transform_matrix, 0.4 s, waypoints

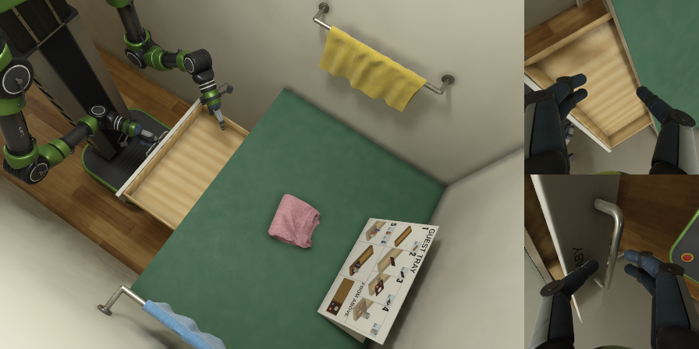R 260 -4 722, 66 22 -72, -68 -23 -69, 36, tips 0 -27 146, 12 26 147, -12 26 147. L 489 163 937, 27 -7 -96, 81 -52 27, 70, tips 0 45 145, 12 -43 147, -12 -42 147. Base. Camera 904 -353 2170, -12 32 -94, 83 55 9
right matrix: 0.319 -0.683 0.657 0.260 -0.948 -0.228 0.222 -0.004 -0.002 -0.694 -0.720 0.722; gripper: 0.036; thumb: 0.000 -0.027 0.146; index: 0.012 0.026 0.147; middle: -0.012 0.026 0.147
left matrix: 0.518 0.812 0.269 0.489 0.851 -0.519 -0.074 0.163 0.080 0.267 -0.960 0.937; gripper: 0.070; thumb: 0.000 0.045 0.145; index: 0.012 -0.043 0.147; middle: -0.012 -0.042 0.147
base: 0.000 0.000 0.000

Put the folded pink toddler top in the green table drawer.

right matrix: 0.319 -0.683 0.657 0.250 -0.948 -0.229 0.222 -0.011 -0.002 -0.694 -0.720 0.795; thumb: 0.000 -0.028 0.145
left matrix: 0.716 0.530 0.455 0.488 0.693 -0.620 -0.367 0.100 0.087 0.578 -0.811 0.944; gripper: 0.071; middle: -0.012 -0.044 0.147
